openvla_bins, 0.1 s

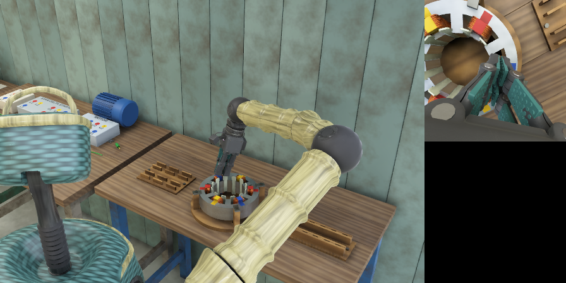R 36 99 1619, -24 87 44, -19 -48 85, 1. Camera 1007, -1 -87 -50

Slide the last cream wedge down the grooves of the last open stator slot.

128 131 129 128 128 128 0
